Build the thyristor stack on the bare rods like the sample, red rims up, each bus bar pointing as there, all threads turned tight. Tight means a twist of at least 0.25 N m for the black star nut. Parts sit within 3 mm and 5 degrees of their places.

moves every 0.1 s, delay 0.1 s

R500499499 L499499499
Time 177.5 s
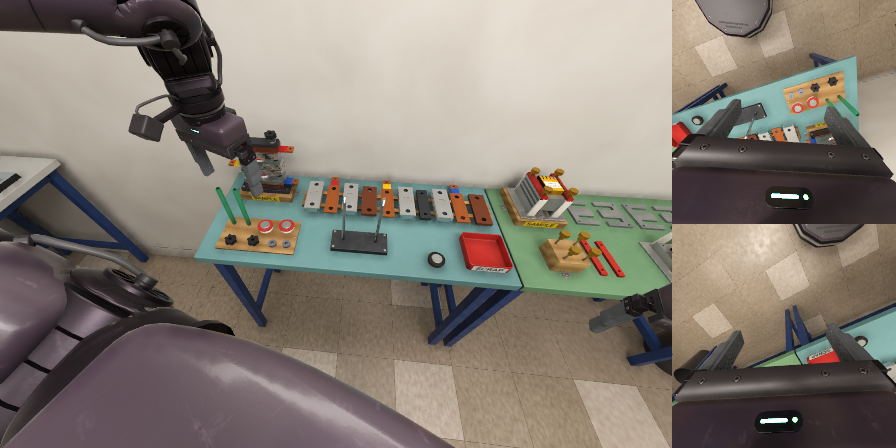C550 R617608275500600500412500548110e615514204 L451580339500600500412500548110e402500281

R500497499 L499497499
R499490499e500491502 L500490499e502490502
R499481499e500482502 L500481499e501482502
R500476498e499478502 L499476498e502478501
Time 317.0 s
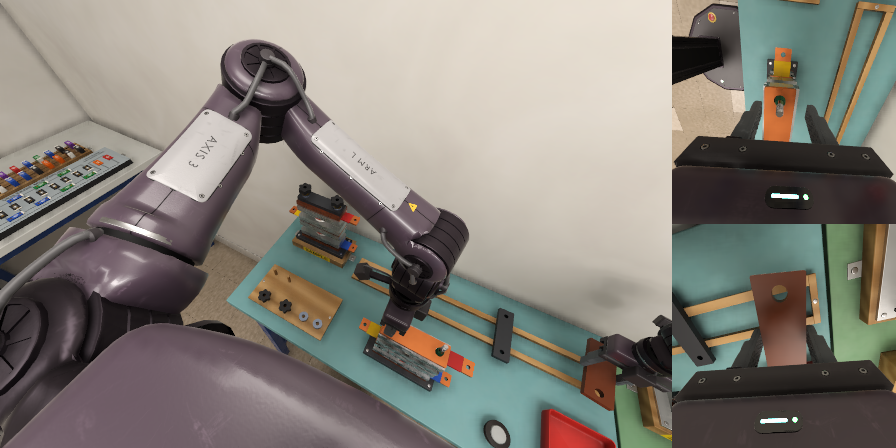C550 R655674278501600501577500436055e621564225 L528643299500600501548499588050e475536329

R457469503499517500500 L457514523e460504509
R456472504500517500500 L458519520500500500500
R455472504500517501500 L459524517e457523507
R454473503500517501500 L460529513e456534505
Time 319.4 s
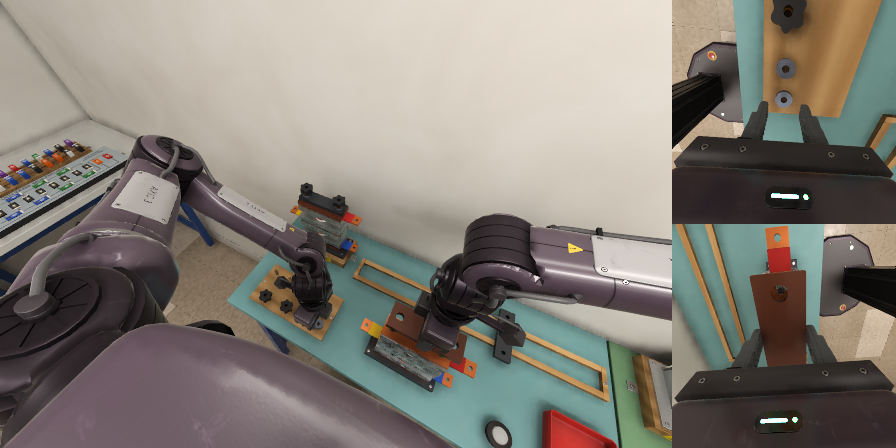C550 R545636288500600500452500412055e605539255 L485682311500600500548500588041e429567330

hold
R500499499 L500500499
hold
R501500499 L501500499
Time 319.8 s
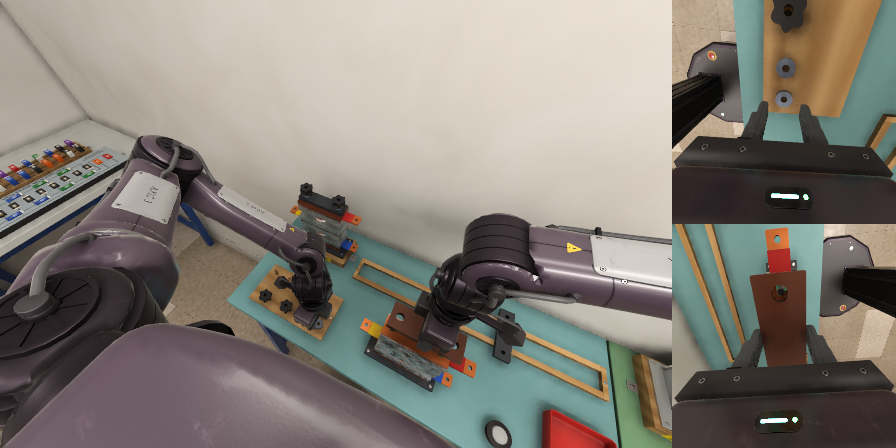C550 R545636288500600500452500413055e604539256 L485682311500600500548500588041e429567330

R502500499 L502500498
hold
hold
L500499499
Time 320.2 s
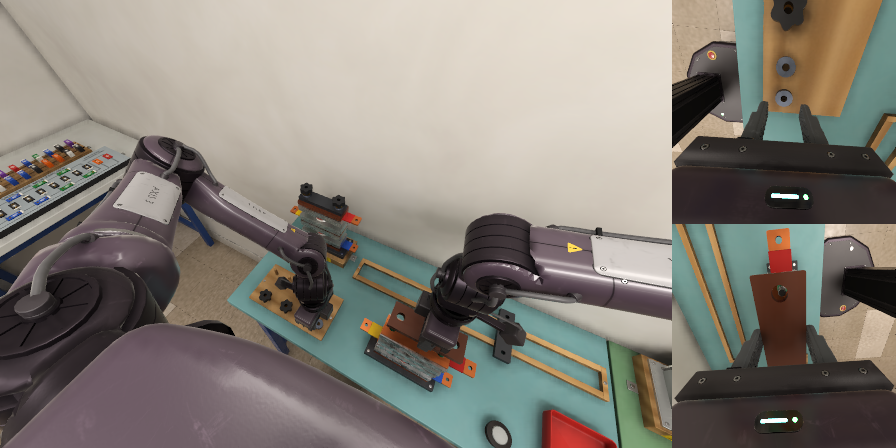C550 R545636288500600500452500412055e605539255 L486682311500600500548500588041e429567330

R500499498
R499500498
R498503499
R497506499
R498509498
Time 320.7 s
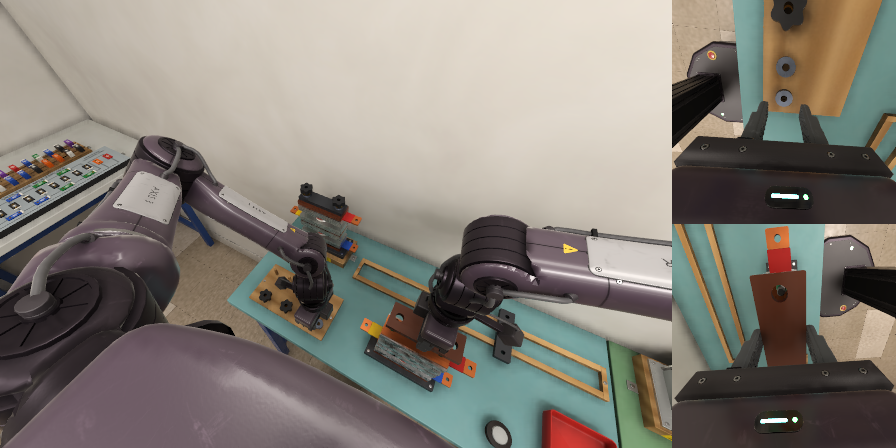C550 R545637288500600500452500413055e604539256 L486682311500600500548500588041e429567330

R500512499
R500516499
R500517498
R501515498e497506504
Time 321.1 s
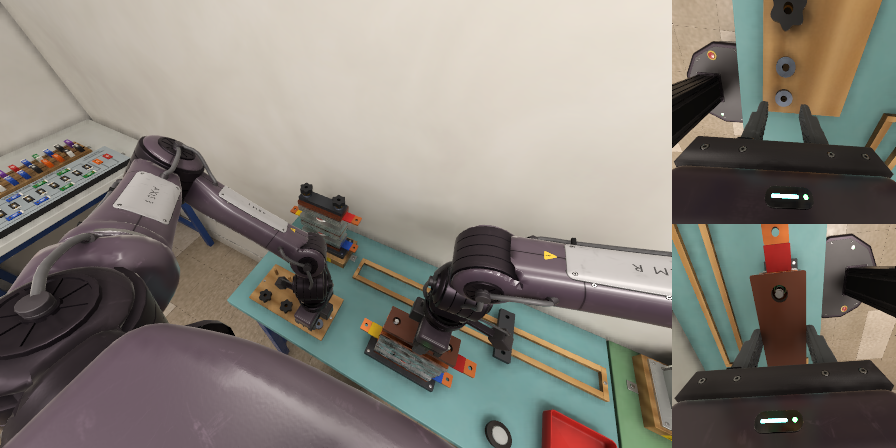C550 R544644288500600500452500412055e604543257 L486682311500600500548500588041e429567330

R500512499
R500510499
R500508498500501500512
hold
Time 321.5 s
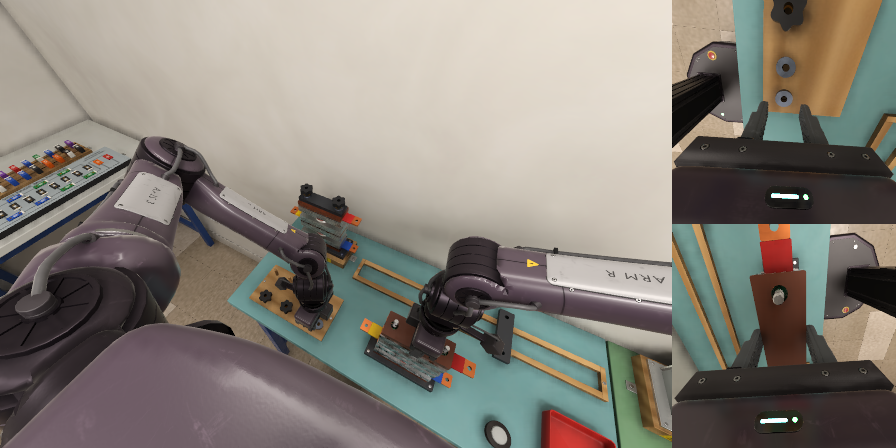C550 R544650288500600500451500413055e603546259 L486683311500600500548500588041e429567330

hold
hold
hold
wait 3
R500489499500499500500
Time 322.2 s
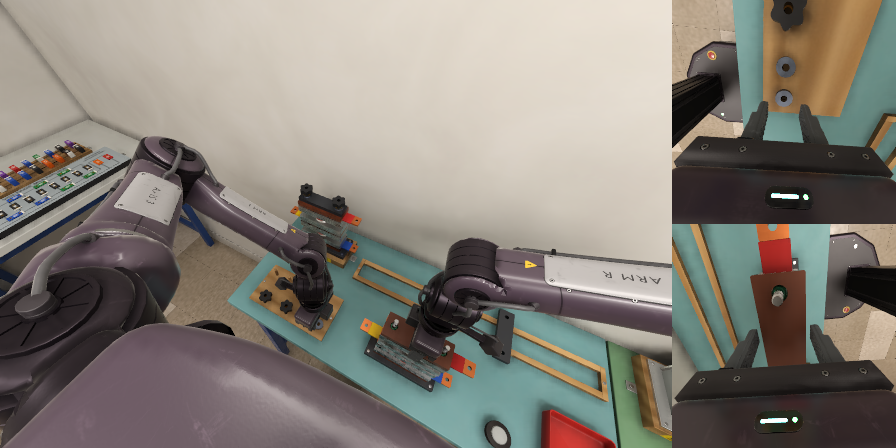C550 R544650288500600500451500413067e603547259 L486683311500600500548500588041e429567330

R501477499500497500500
R506470500500492500500
R512468500500487500500
R522471503500484500500
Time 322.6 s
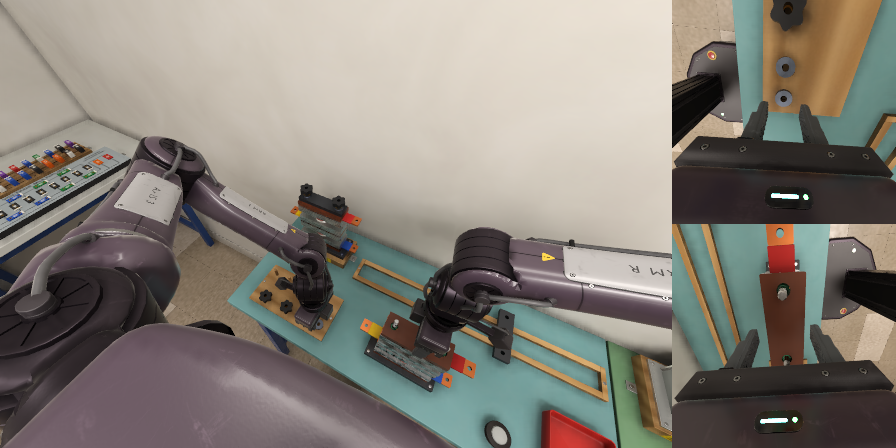C550 R546642288500600500456500410067e604542257 L486683311500600500548500588041e429567330

R532478505500482500481
R537487506500482500500e513486477
R540495507500482500500
R540501508500482500500
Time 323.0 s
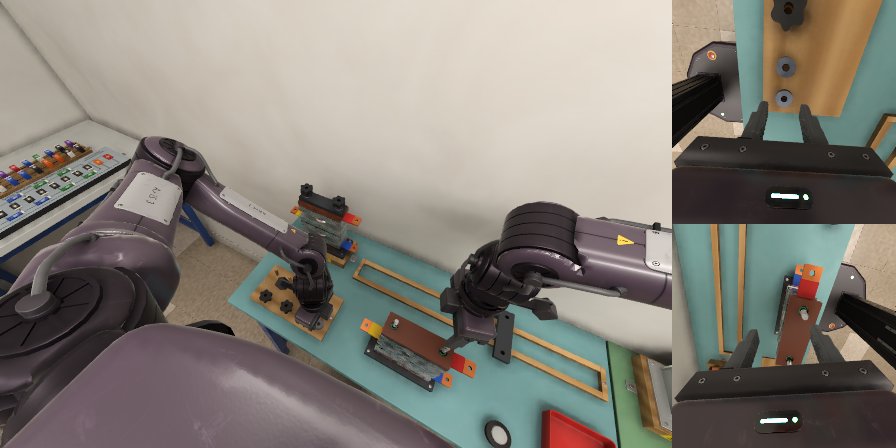C550 R558632291500600500481500402066e610534247 L486683311500600500548500588041e429567330

R539507507500482500500
R538512507500482499500
R537516506501482499500
R535519506501482500500
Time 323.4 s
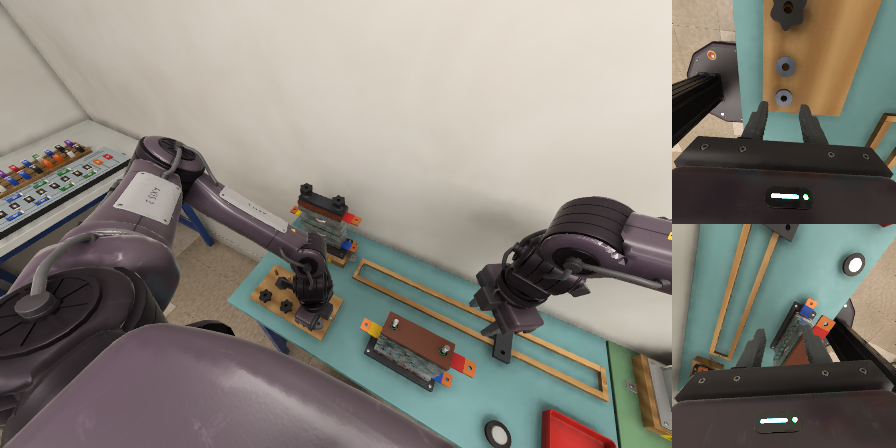C550 R576635295500600500509500400048e614534240 L486682311500600500548500588041e429567330

R534522506500482500500
R533524505500482500500
R531525505500482500500e502515502
R529527505501482499500e502520503
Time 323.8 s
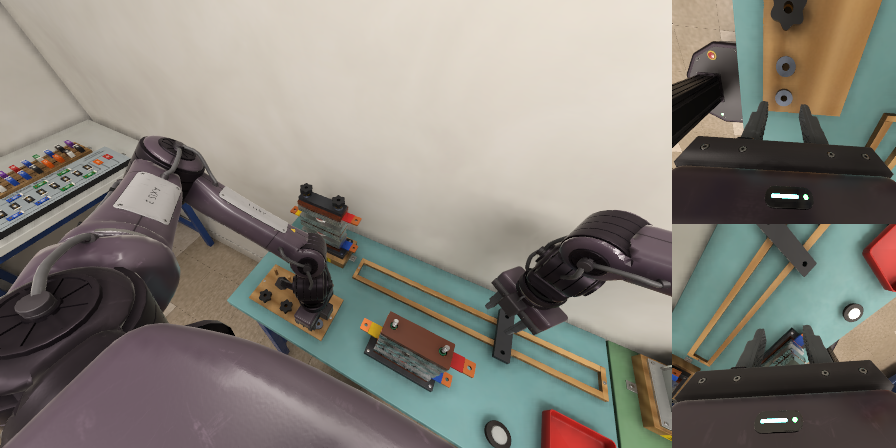C550 R591645298500600500536500407048e616538238 L485682311500600500548500588041e429567330

R528528505501482499500e502523503
R526529505500482500500e500521506
R525530505500481500500e498523508
R524532504501481500500e496524508
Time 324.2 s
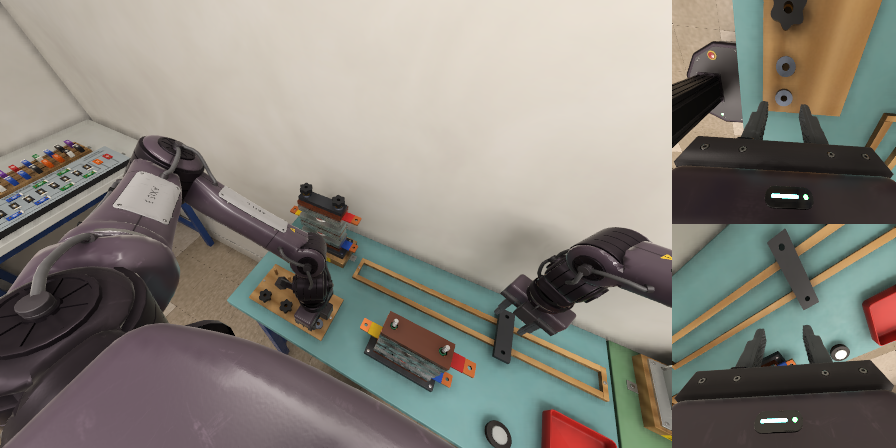C550 R604658300500600500560500420048e617547239 L485682311500600500548500588041e429567330

R523532504501482500500e496525510
R521531503500483499500e493525510
R518529503500484499500
R513522502501488500500
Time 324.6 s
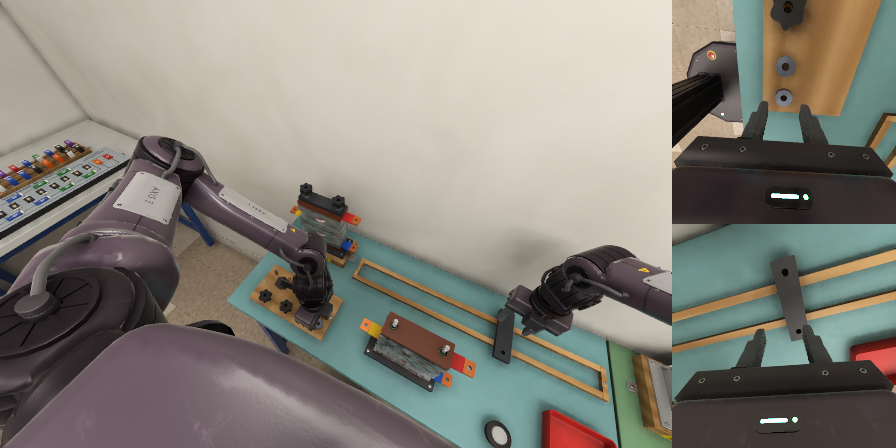C550 R614672303500600500580500440048e615557242 L485682311500600500548500588041e429567330

R508514501501492500500
R504507500
hold
R499499499500500500500
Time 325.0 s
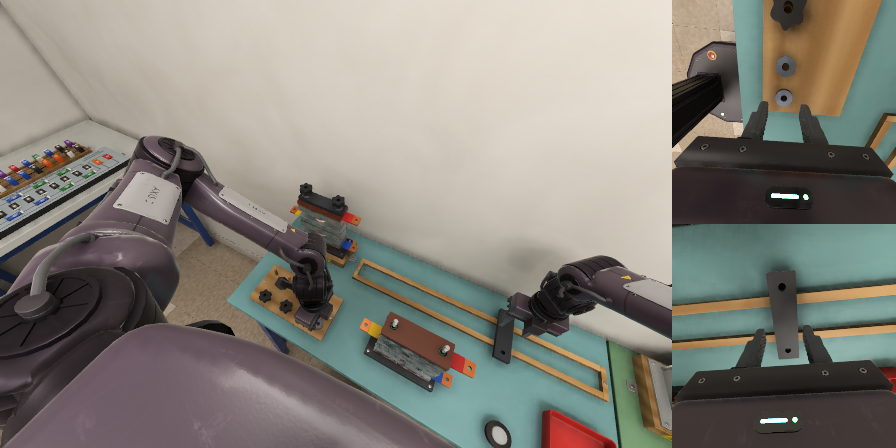C550 R619680304500600500587500451048e613562245 L485682311500600500548500588041e429567330

hold
R500501499
R501509498
R501518497
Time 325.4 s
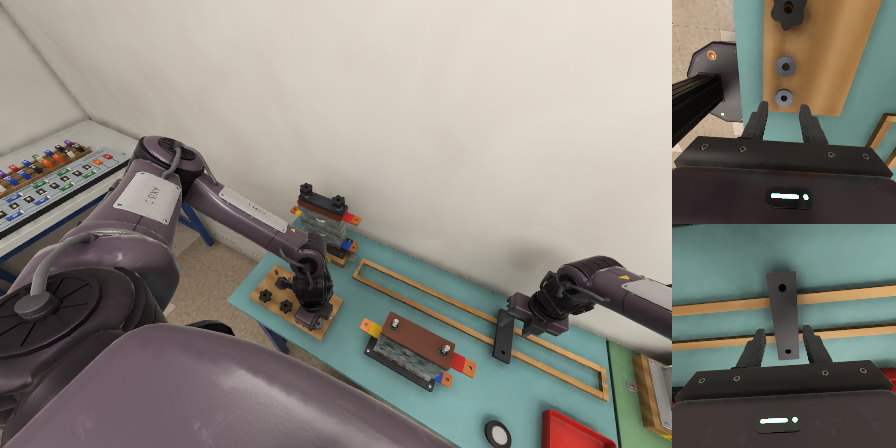C550 R619681304500600500587500451048e613562246 L485682311500600500548500588041e429567330

R500521497500499500500
R499520498
R500516498
R500512499e493515503
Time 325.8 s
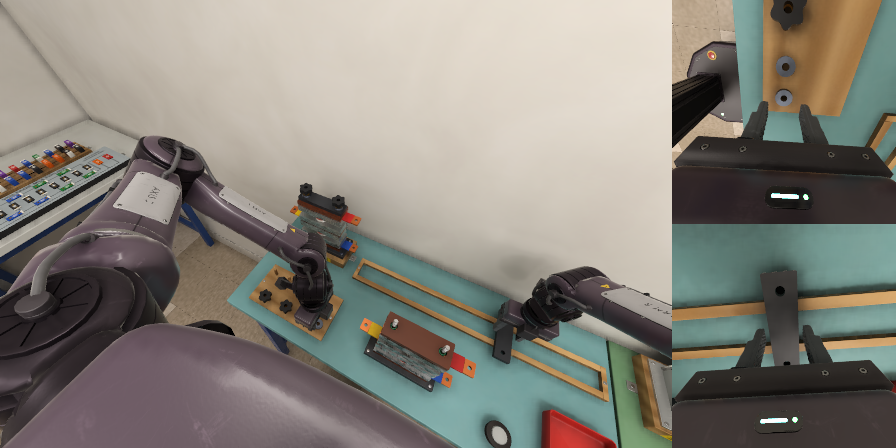C550 R619690303500600500588500452048e610568248 L485682311500600500548500588041e429567330

R499506499e496512501
hold
R500499499
R500499499501500500460
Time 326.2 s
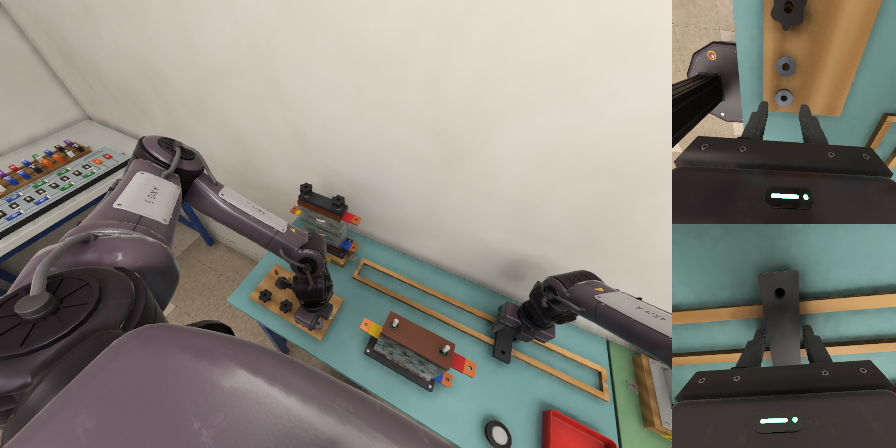C550 R619692303500600500588500452048e609572248 L485682311500600500548500588041e429567330

R499499499500500500460
R499499499500500500460
hold
R500499499500500500460
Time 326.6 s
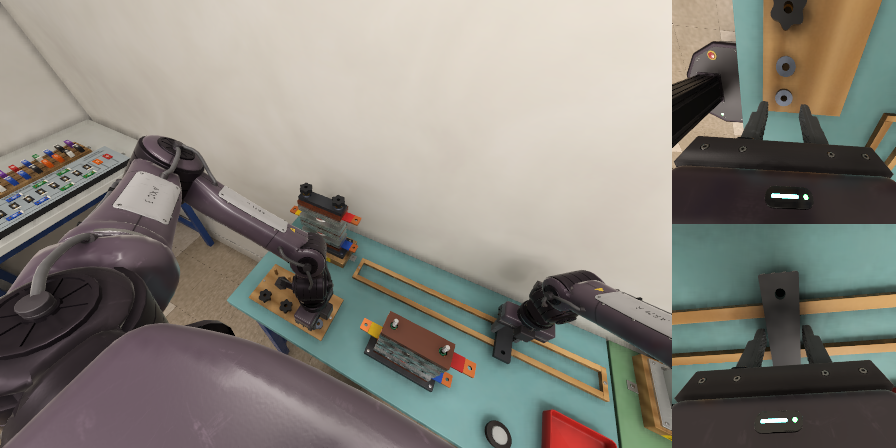C550 R619692303500600500588500452041e609572247 L485682311500600500548500588041e429567330

R500499499500500500490
R500499499500500500490
R500499499500500500490
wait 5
R499489498
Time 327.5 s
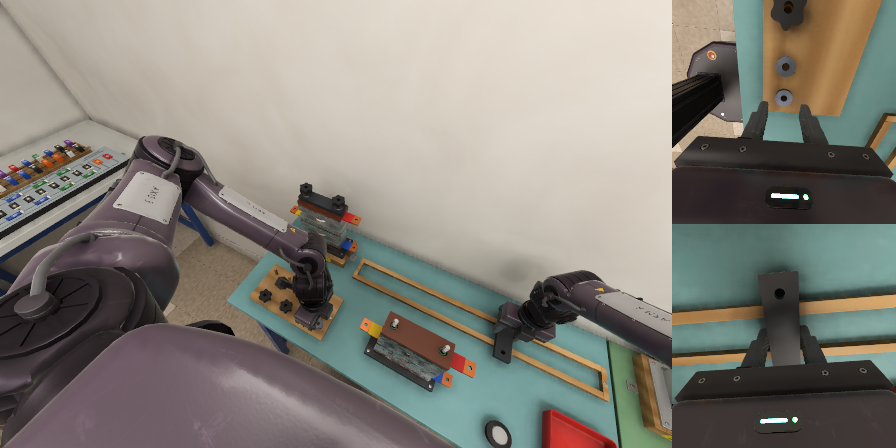C550 R619692303500600500588500452040e609572247 L485682311500600500548500588041e429567330

R499478498500501500500
R498465500500507500500
R495455498500512500500
R490451497500516500500
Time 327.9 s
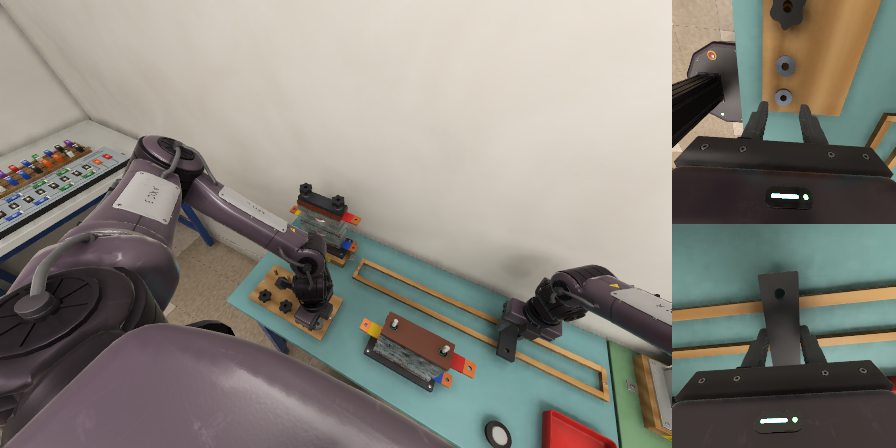C550 R619684303500600500585500448040e612567244 L485682310500600500548500588041e428567330

R486453496500518500500
R481456496500518500500
R477457495500519500500e506482492
R474460494500519500500
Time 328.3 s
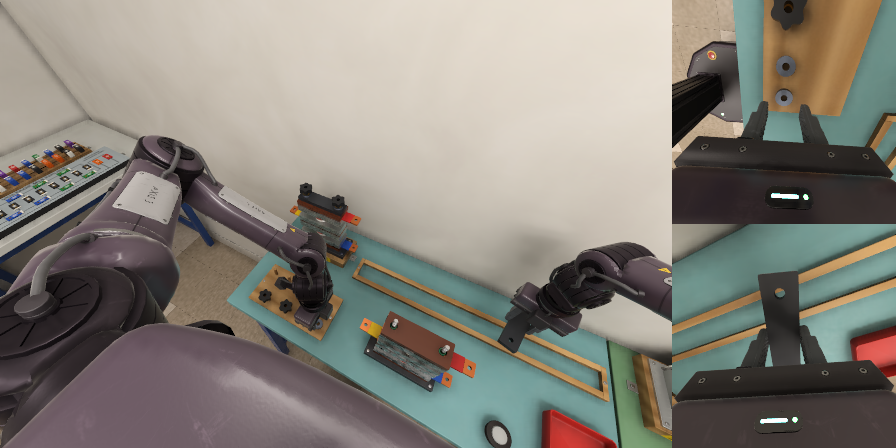C550 R613664302500600501569500428040e618557237 L485682311500600500548500588041e428567330

R471462493500519500500
R468463492499519501500
R467465492499518501500e499486501
R465467493500518500500e496476506
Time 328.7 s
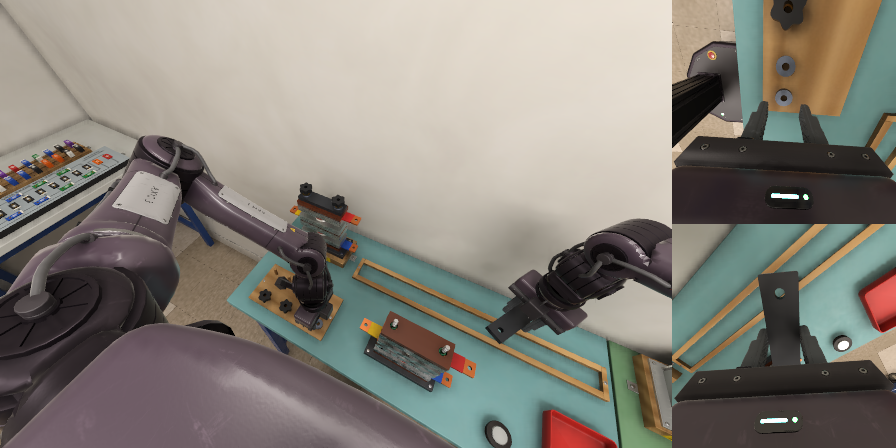C550 R601648299500600500545500411040e620551233 L485682311500600500548500588041e428567330

R463469492500518500500e494472508
R461471492500519500500e492473510
R460474491500519500500e490475512
R459476490500519500500e489478513
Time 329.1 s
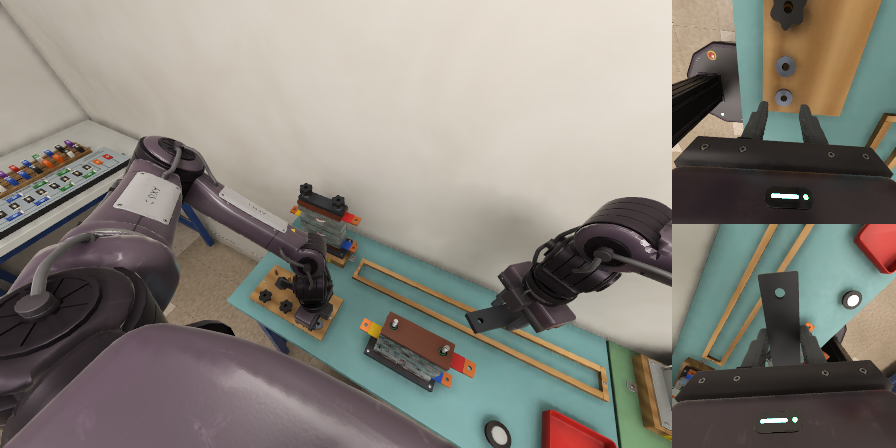C550 R585635296500600501518501402040e618540234 L485682311500600500548500588041e429567330

R458478491500519501500e487479514
R457481491500518501500e485481516
R456485490500518501500e484487519
R455492490500519500500e482487522
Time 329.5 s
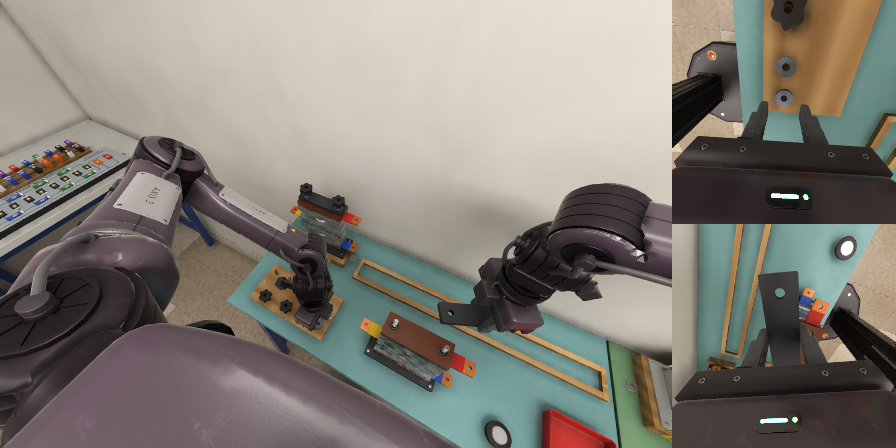C550 R567626292500600501489501401040e613530240 L485682311500600500548500588041e429567330

R457500490500519500500e480492525
R464512491500518501500e482506525
R474523493500516501500e488516522
R487525496500511501500e492517516
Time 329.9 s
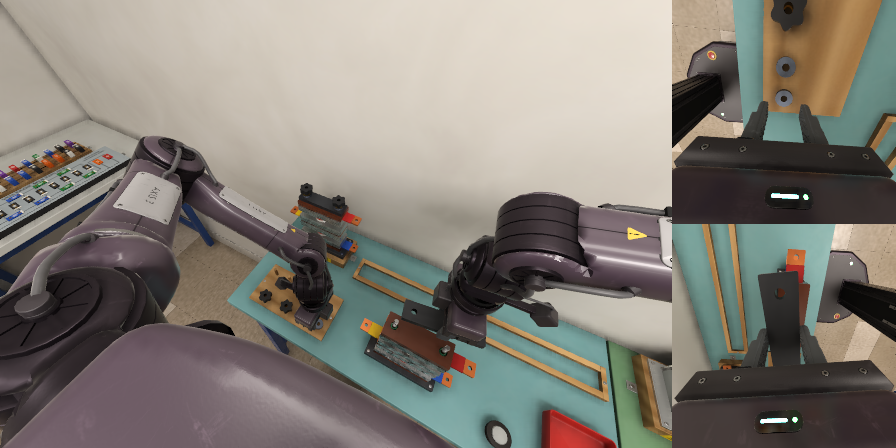C550 R549627288501600500461501408040e605529251 L486682311500600500548500588041e429567330

R497519498500506501500
R501509498
hold
R500498498
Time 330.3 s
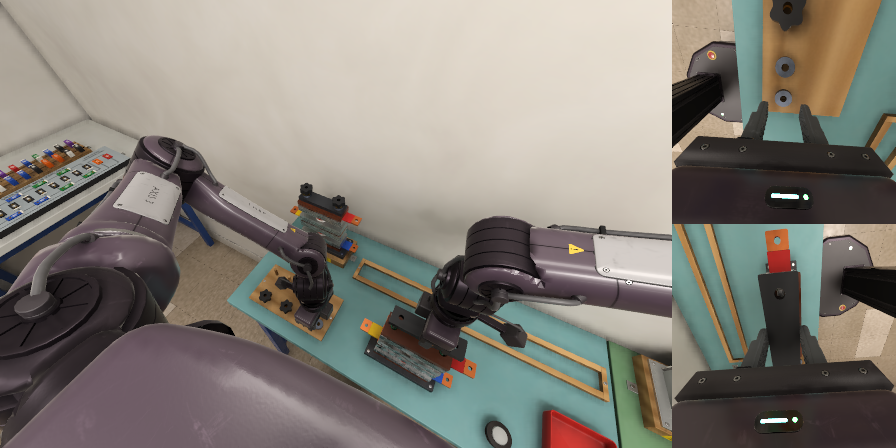C550 R545636288500600500451500413040e603534255 L486682311500600500548500588041e429567330

hold
hold
R498499500500500499500
R497501501
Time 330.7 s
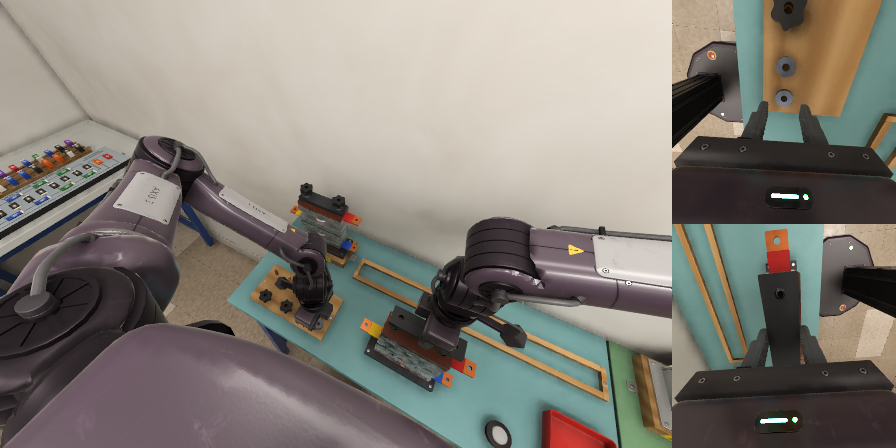C550 R545636288500600500451500413040e603534255 L486682311500600500548500588041e429567330

R497503500
R499505498500499500500
R500503498
R501501499
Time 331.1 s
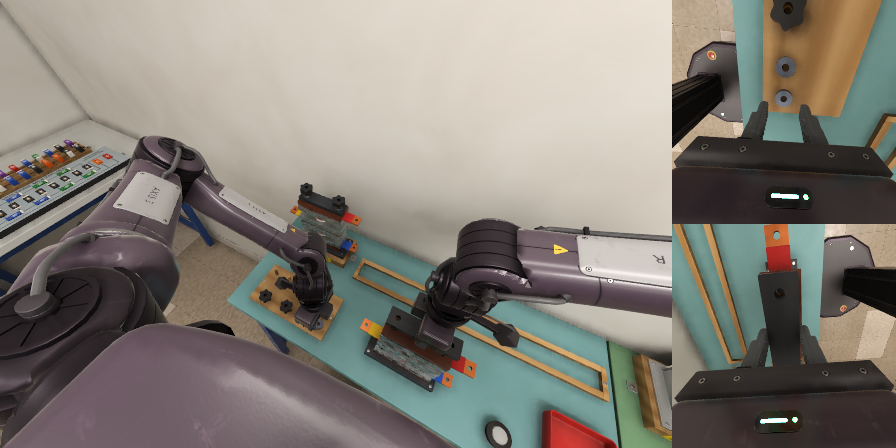C550 R544639288501600500452500412040e602536257 L486682311500600500548500588041e429567330

R501502499
R500502498
R500500498
hold
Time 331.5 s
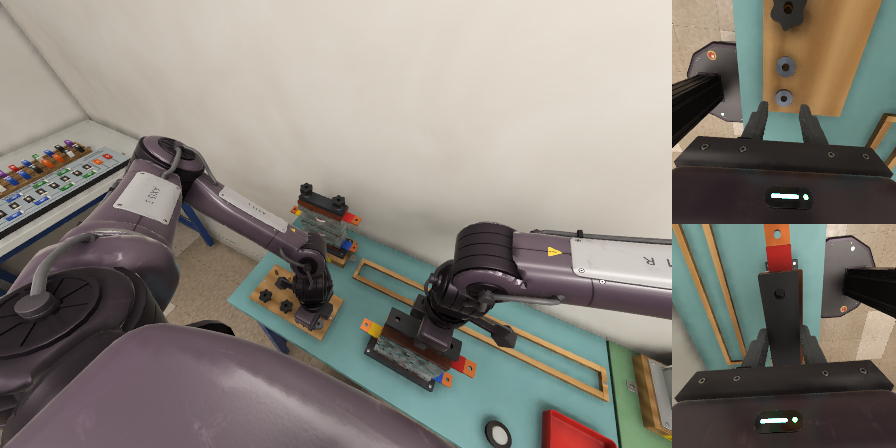C550 R544640288501600500452500412040e602537258 L486682311500600500548500588041e429567330

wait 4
R500498498
hold
hold
hold
R501502498 L501508499
R501506498 L501516498
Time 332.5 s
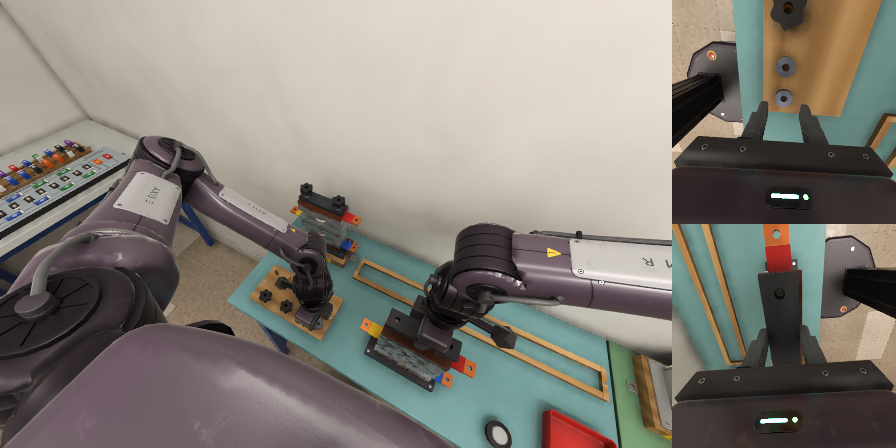C550 R544641288501600500452500412040e602537258 L486683311500600500548500588041e429567330

R501508499 L501518498
R501509499 L500517499
R500509498 L500514499
R500507498 L500510499
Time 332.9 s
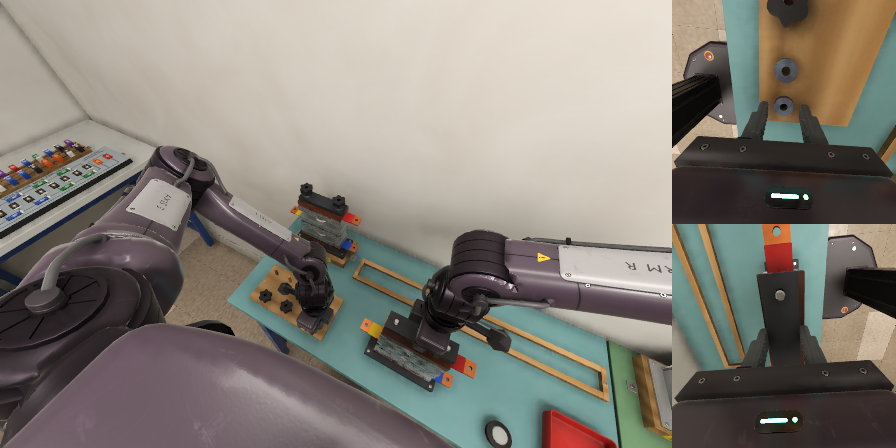C550 R545645288500600500452500412040e602539258 L486691311500600500548500588041e432572329

R500503499 L500505498
hold
L501500500
R500505498500500500512 L501500500500500500460
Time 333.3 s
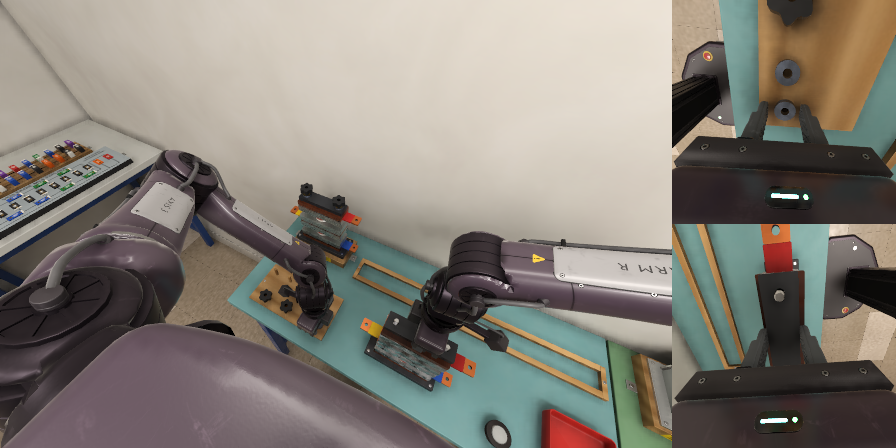C550 R545646289501600500452501412040e601541260 L486693311500600500548500588041e433573330

hold
hold
hold
R500500499
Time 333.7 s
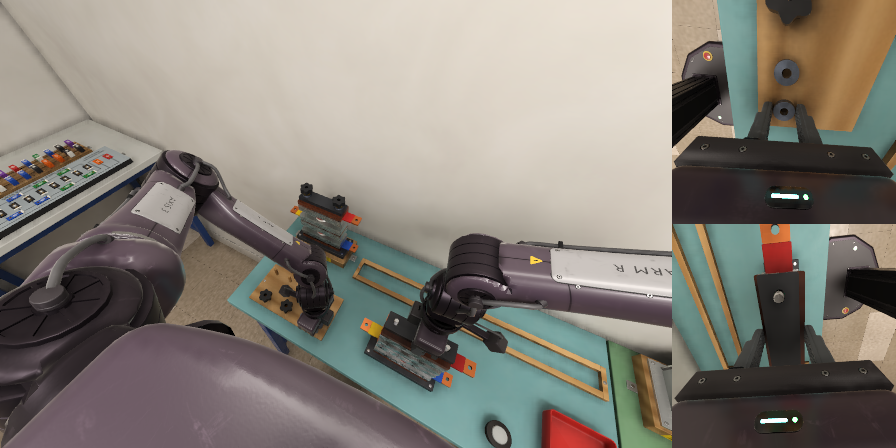C550 R545647288501600500452500412052e601541259 L486693311500600500548500588028e433573330

hold
hold
hold
hold
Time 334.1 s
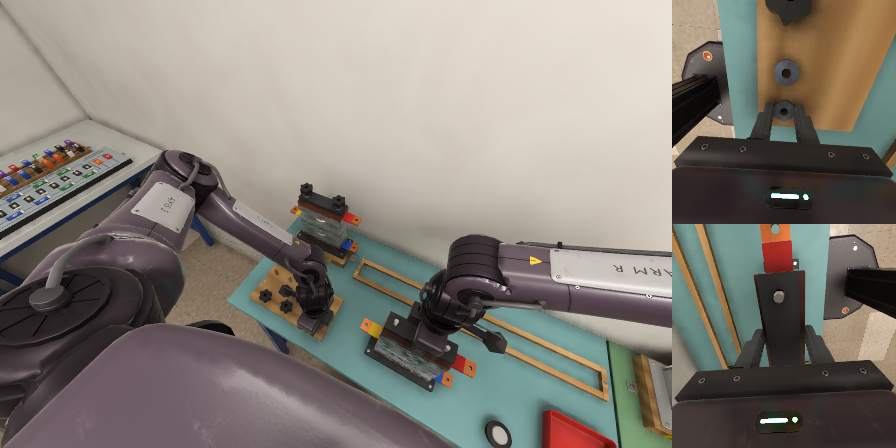C550 R545647288501600500452500412052e601541260 L486693311500600500548500588027e433573330

hold
R501496499
R500493498500500500460
R500495498500500500460
R500499499500500500460
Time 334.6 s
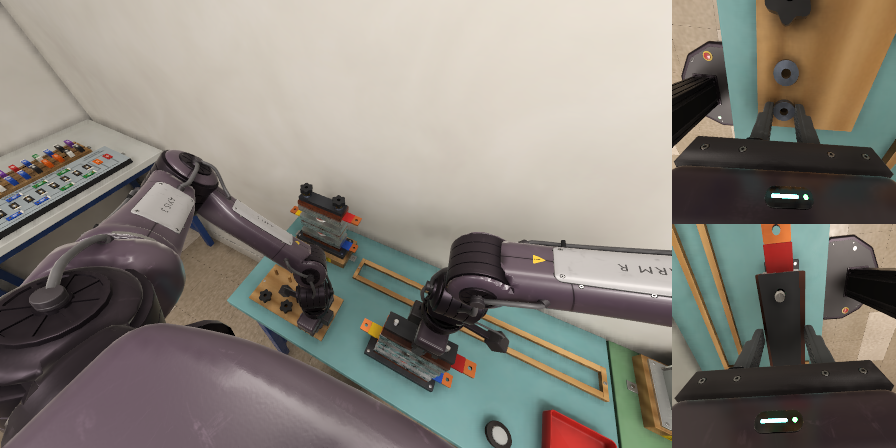C550 R544646288501600500452500412052e601540259 L486693311500600500548500588027e433573329

hold
R500500499500500500460
hold
hold
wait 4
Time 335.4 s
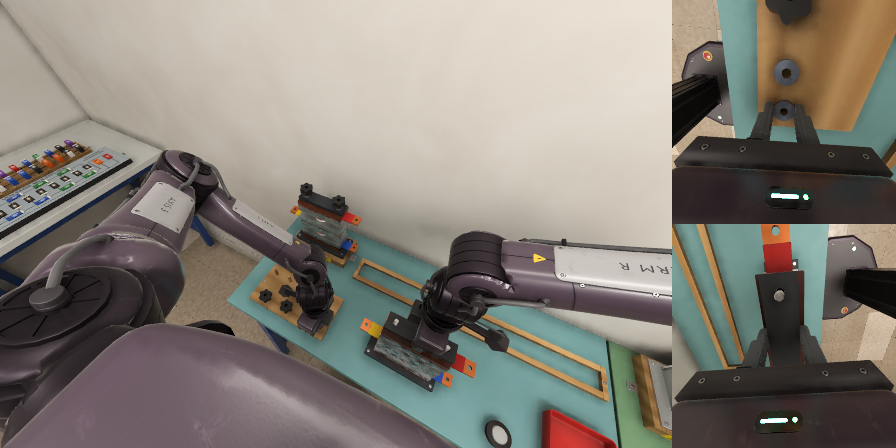C550 R545646288501600500452500412040e601540259 L486693311500600500548500588027e433573330

R500497499500501499500
R500496499
hold
R500498499
R500502498
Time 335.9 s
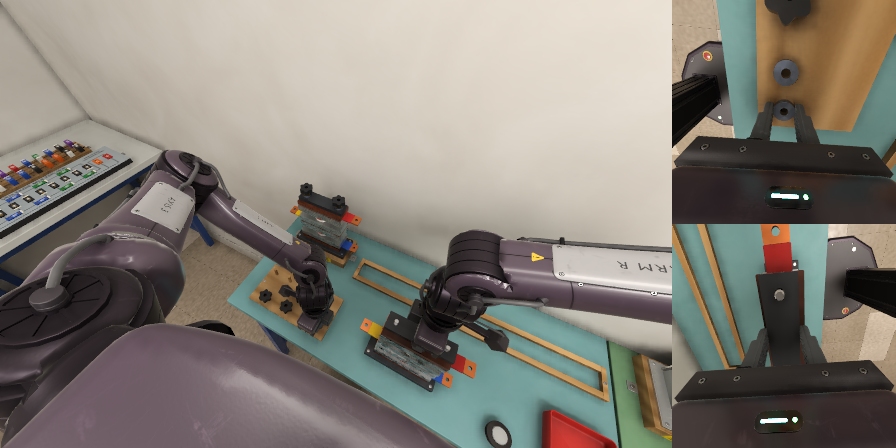C550 R544645288502600499451500413040e601540259 L486693311500600500548500588027e433573329

R501505498500500500512
R501505498
hold
hold
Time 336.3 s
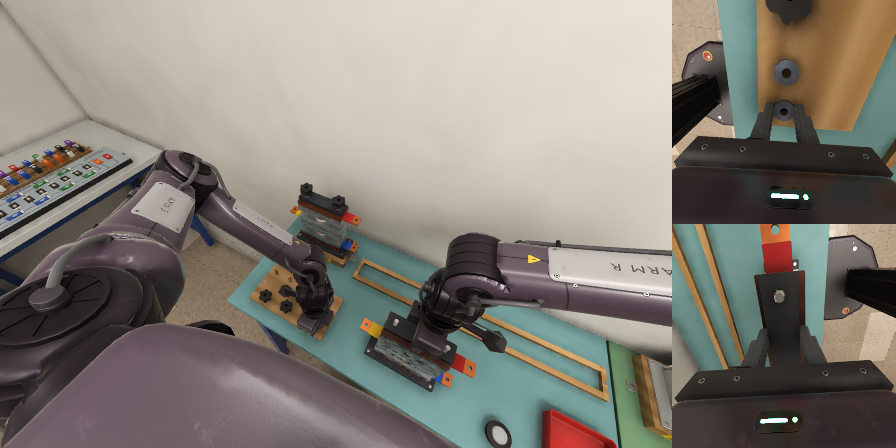C550 R545647288502600499451500413042e601541260 L486693311500600500548500588027e433573329

hold
hold
R501487498500499500500e499490498 L500490499
R503473499500498500500e502481493 L501478499
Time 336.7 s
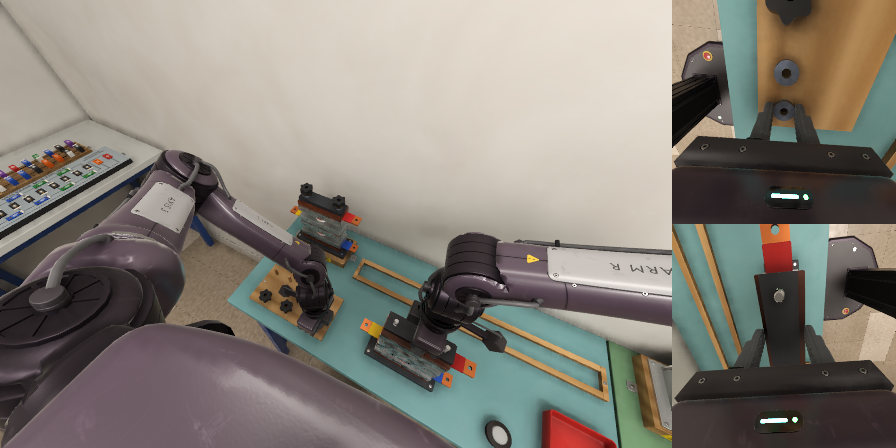C550 R545646288502600499452500413052e601541260 L486693311500600500548500588027e433573329

R514468501500495500500e511477483 L502465498
R528470502500492500500 L504456496
R540476504500490500500 L510451494e499478504
R548485506500489501500 L517450492e509476507
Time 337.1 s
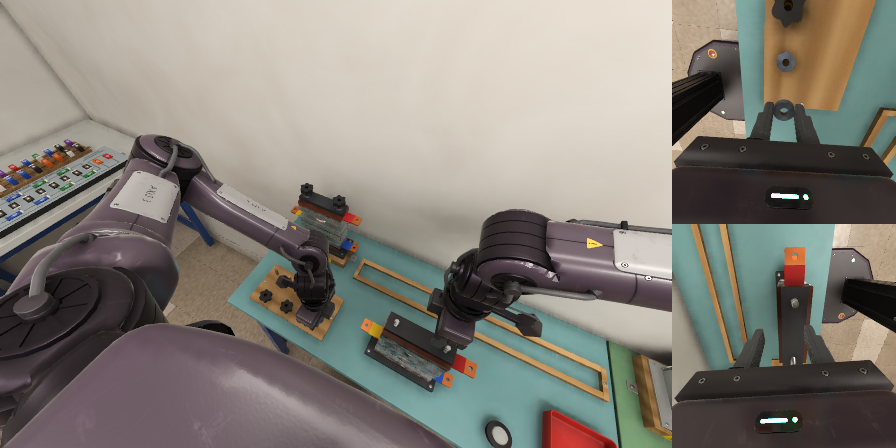C550 R553633289502600500460500408052e605532253 L488676310501600500548499588027e429566330

R552492508500489501500 L523452491
R552496508500490500500 L527454489
R551498507500490500500 L529457487
R551500507500489500500e505501489 L531460485e537476507
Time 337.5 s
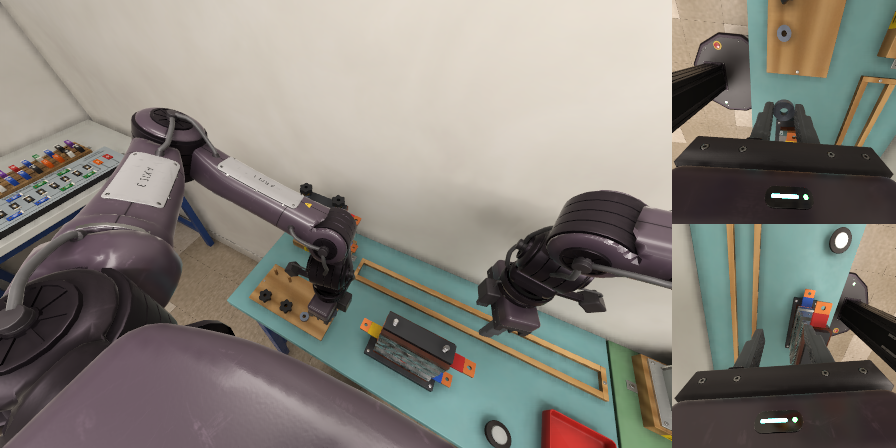C550 R575630293501600500475500403052e613529240 L497655306500600500548500588027e434557333

R551501507501489500500e506499487 L535462484e543468503
R550502508501489500500e507507488 L537464484e547463500
R548504506500490500500e507513493 L539466482e546462494
R544505506500491500500 L540469482e544466490
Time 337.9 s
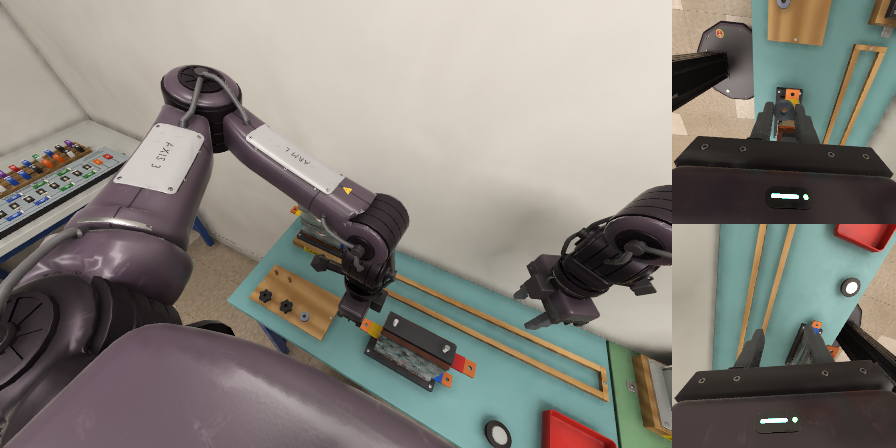C550 R598631297500600500492500400052e616530232 L513639299500600501548500588027e453544334

R534504505501493499500 L541472482e542469486
R521502503501495499500e501506502 L542474482e541472482
R509500501e501507502 L542477481e540482481
R501499500500499500500 L544481480e540492481
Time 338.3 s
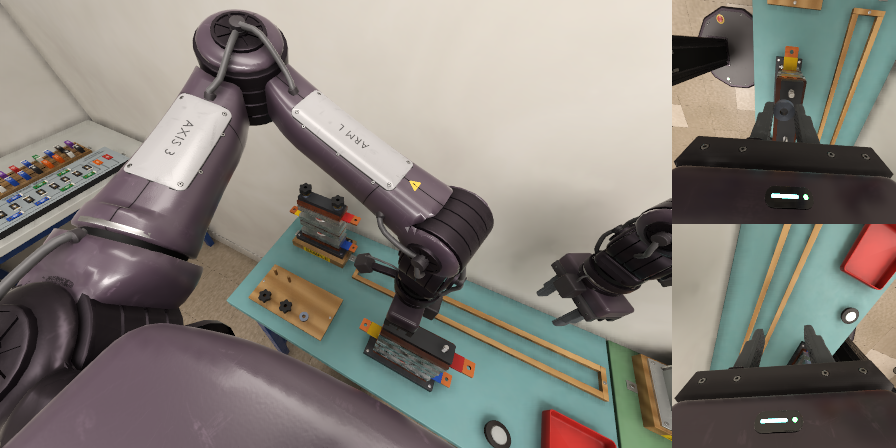C550 R612633299500600500501500400052e617533231 L532627291500600500548500588027e472529328

L546488480e540498480
L545496481e540503478
L537511484e535510481
L526524488e528517486
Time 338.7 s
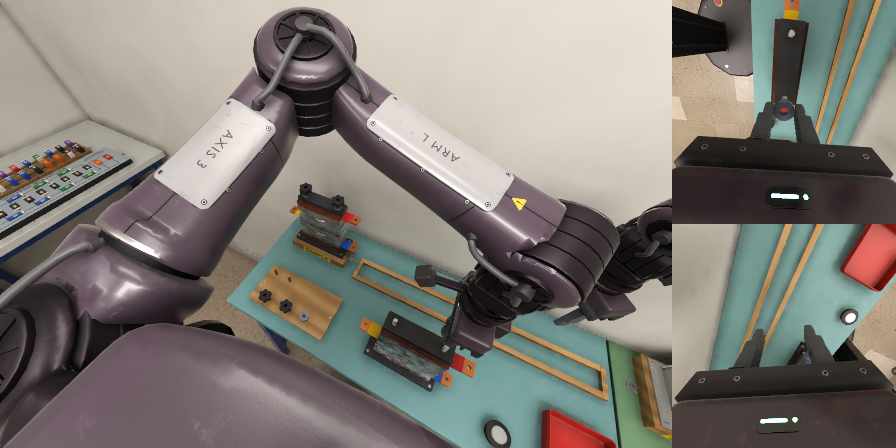C550 R612633299500600500502500400052e618534231 L552623283499600500548500588027e490527319

L512526494e517517493
L502521499e508514498
L498511500e503507500
L497503500
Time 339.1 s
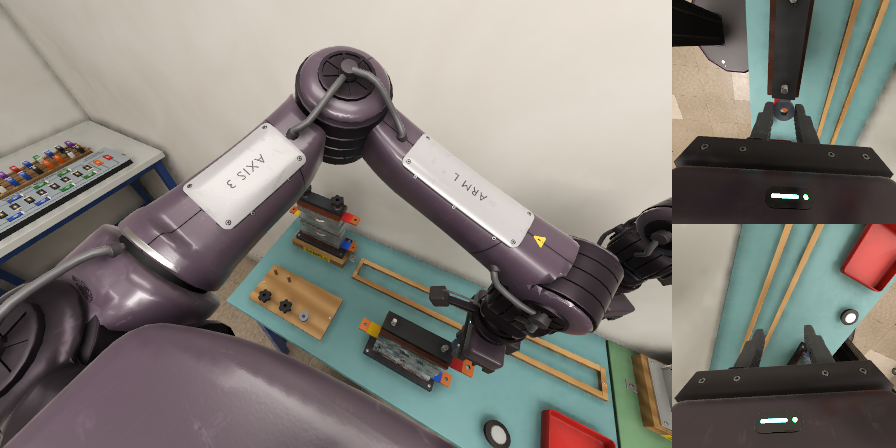C550 R611633299500600500502500400052e617534231 L558634281500600500548500588027e499534314

hold
hold
hold
hold
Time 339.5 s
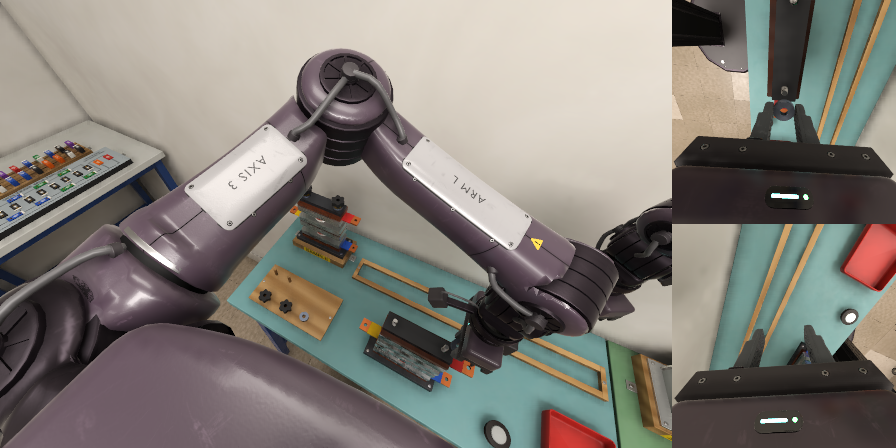C550 R612633299500600500502500400052e618534231 L558634281500600500548500588027e499534315

R497499500
R496498501 L497499501
hold
hold
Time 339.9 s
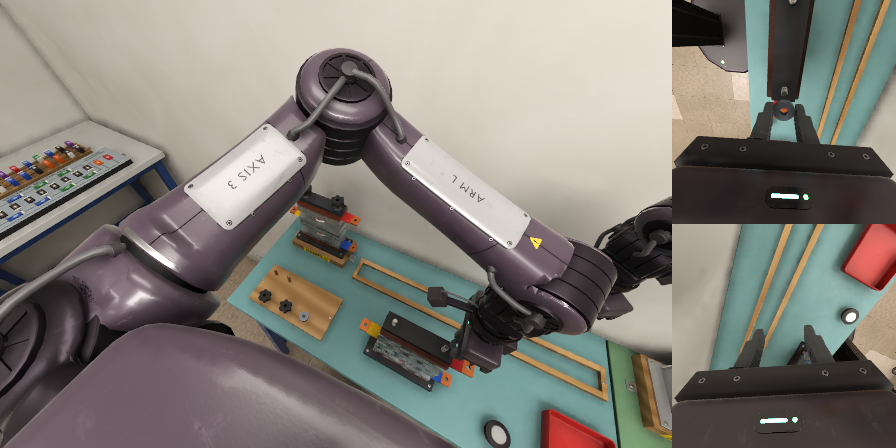C550 R611633300500600500502500400052e617534231 L557634281500600500548500588027e499534315

L498499499
hold
L497500500
L495502501
L492503502
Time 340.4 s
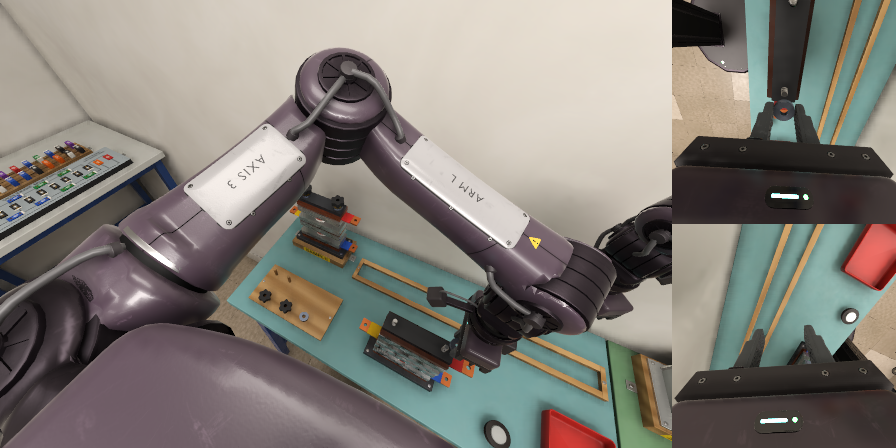C550 R611633300500600500502500400052e617534231 L557634281500600500548500588027e498534315

L491504503
L493505502
L496507500
L498508500
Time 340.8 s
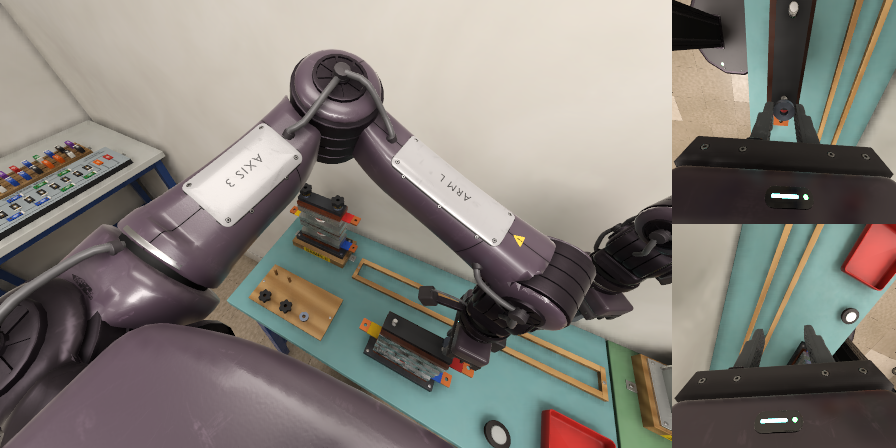C550 R611633300500600500502500400052e617534231 L555636282500600500548500588027e497535316

L499507499
L499505499
L498504500
L498503500
